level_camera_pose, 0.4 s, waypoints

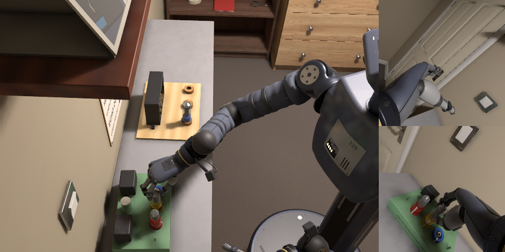R -96 1018 618, -30 94 -14, -86 -33 -38, 23, tips 15 28 124, 24 67 125, 6 66 125, -10 42 56, -22 42 51. L 78 842 317, -98 2 20, 20 13 97, 96, tips 15 12 123, 21 -106 124, 4 -106 125, -13 -107 122, -28 -104 102. Camera 1156, 0 75 66, 100 0 0
R476754404470594486414467462023t500500500i500500500m500500500r500500500l500500500 L520710329402502520520513597096t500500500i500500500m500500500r500500500l500500500

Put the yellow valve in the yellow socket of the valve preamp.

R476756404470594486414467462009t502519494i497489497m500491496r500501499 L520710329402502521521513597096
